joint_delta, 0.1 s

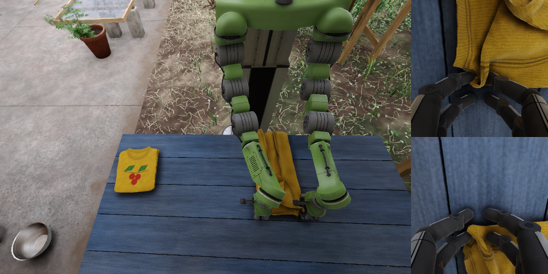R joints -13 50 17 33 47 -129 -121, 658 -65 816, -6 0 -100, -100 0 6, 14, tips 18 -16 146, 18 15 146, -18 17 146, -18 -20 147. L joints -6 42 29 31 49 -132 54, 653 133 817, -6 0 -100, -100 0 6, 14, tips 19 15 147, 18 -15 147, -18 -14 147, -18 15 147. Torso joints 608. Base. Camera 897 -231 1750, -55 -8 -83, -5 100 -6

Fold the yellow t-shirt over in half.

R498487511506504491507492t500504500i500496500m500497501r500505500 L500477517513503495503491t500495500i500506500m500506500r500495500
